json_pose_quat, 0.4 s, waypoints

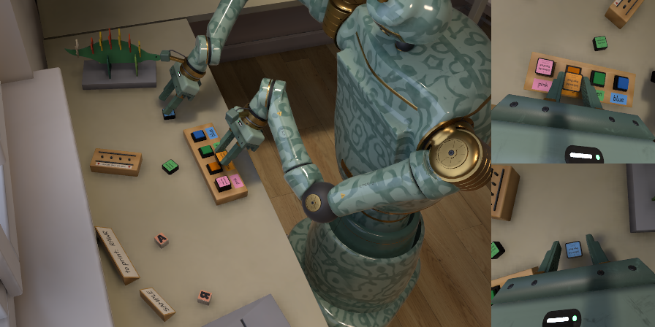R 523 -402 45, 58 -4 -81, -7 -100 0, 48. L 440 -148 73, 58 3 -81, 4 -100 -2, 33. Base. Camera 777 718 1147, -27 -58 -76, -93 35 6
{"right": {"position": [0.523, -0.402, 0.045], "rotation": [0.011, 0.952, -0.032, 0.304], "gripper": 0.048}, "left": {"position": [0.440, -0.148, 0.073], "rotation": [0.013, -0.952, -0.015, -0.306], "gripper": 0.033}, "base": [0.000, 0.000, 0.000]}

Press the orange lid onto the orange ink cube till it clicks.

{"right": {"position": [0.524, -0.402, 0.045]}, "left": {"position": [0.457, -0.148, 0.067], "rotation": [0.011, -0.952, -0.011, -0.306], "gripper": 0.000}, "base": [0.000, 0.000, 0.001]}
